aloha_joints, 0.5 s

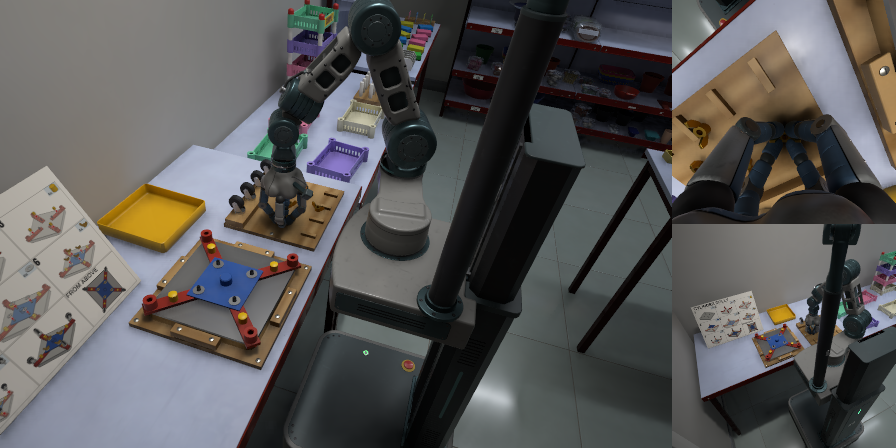R joints 80 -100 18 133 0 29 8, 356 -66 19, 0 0 -100, 98 21 0, 11, tips 0 -13 158, 15 0 157, 0 17 158, -16 0 158. Torso joints 594. Base. Camera 24 777 754, 17 -75 -63, -95 -29 9
[1.399, -1.746, 0.313, 2.318, -0.003, 0.514, 0.138, 0.07, 0.000, -0.013, 0.158, 0.015, 0.000, 0.157, 0.000, 0.017, 0.158, -0.016, 0.000, 0.158, 0.594, 0.000, 0.000, 0.000]

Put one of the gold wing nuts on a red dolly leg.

[1.336, -1.760, 0.193, 2.278, -0.005, 0.670, 0.125, 0.00, 0.000, -0.003, 0.153, 0.006, 0.000, 0.152, 0.000, 0.002, 0.151, -0.001, 0.000, 0.151, 0.594, 0.000, 0.000, 0.000]
